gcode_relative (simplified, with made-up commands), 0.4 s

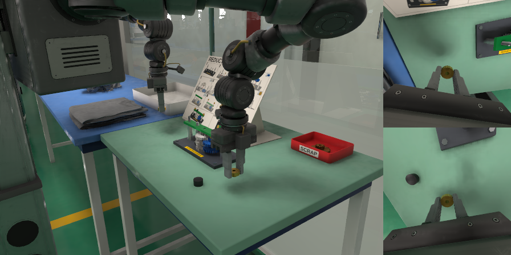R 361 -265 844, 0 0 -100, 100 -9 0, 28. L 430 190 911, 0 0 -100, -49 -87 0, 28. Base. Camera -143 -775 1220, 56 76 -33, 80 -60 -5

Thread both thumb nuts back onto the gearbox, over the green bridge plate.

T1 G91 G1 X28.9 Y46.4 Z68.6 A0.0 B0.0 C0.0 S0.2
T2 G91 G1 X15.4 Y-86.0 Z26.1 A0.0 B0.0 C0.0 S0.0
